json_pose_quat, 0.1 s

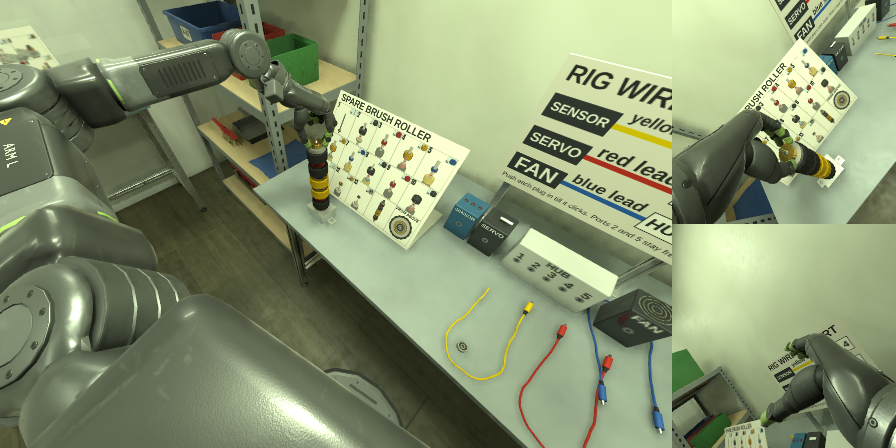R 410 -297 438, 46 89 0, 82 -42 39, 96, tips 15 -12 123, 21 106 124, 4 106 125, -13 107 122, -28 104 102. L 483 356 266, 3 -3 -100, -81 58 -4, 26, tips 15 -27 125, 25 -65 127, 6 -71 125, -10 -40 66, -22 -39 60. Base. Head 31 52. Camera 55 40 620, 53 32 -79, 52 -85 0
{"right": {"position": [0.410, -0.297, 0.438], "rotation": [0.240, -0.518, -0.482, -0.665], "gripper": 0.096, "thumb": [0.015, -0.012, 0.123], "index": [0.021, 0.106, 0.124], "middle": [0.004, 0.106, 0.125], "ring": [-0.013, 0.107, 0.122], "little": [-0.028, 0.104, 0.102]}, "left": {"position": [0.483, 0.356, 0.266], "rotation": [0.007, -0.459, 0.888, -0.019], "gripper": 0.026, "thumb": [0.015, -0.027, 0.125], "index": [0.025, -0.065, 0.127], "middle": [0.006, -0.071, 0.125], "ring": [-0.010, -0.040, 0.066], "little": [-0.022, -0.039, 0.060]}, "base": [0.000, 0.000, 0.000], "head": [0.549, 0.902]}

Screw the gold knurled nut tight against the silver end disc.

{"left": {"position": [0.483, 0.356, 0.265], "rotation": [0.007, -0.458, 0.889, -0.019], "gripper": 0.008, "thumb": [0.019, -0.060, 0.110], "index": [0.021, -0.043, 0.118], "middle": [0.005, -0.049, 0.117], "ring": [-0.010, -0.040, 0.063], "little": [-0.021, -0.040, 0.058]}, "head": [0.552, 0.901]}
